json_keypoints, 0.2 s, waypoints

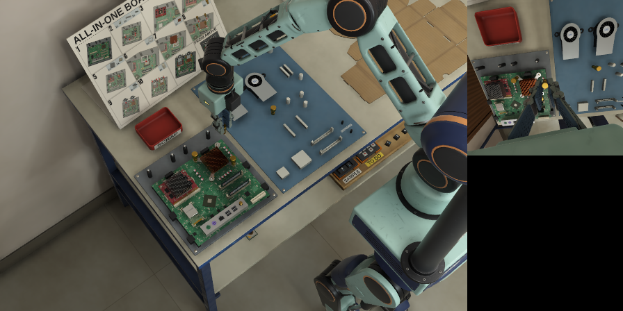R 506 216 122, -1 0 -100, 14 -99 -1, 15. Base. Camera -184 678 1521, 38 -27 -88, -61 -80 -2
{"arm": {"points": [507.9, 215.6, 242.1, 504.1, 233.2, 122.2, 508.9, 198.9, 122.0]}, "base": [0.0, 0.0, 0.000]}

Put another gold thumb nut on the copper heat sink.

{"arm": {"points": [507.4, 230.3, 237.1, 501.3, 240.4, 117.2, 509.6, 222.2, 116.9]}, "base": [0.1, 0.1, 0.000]}
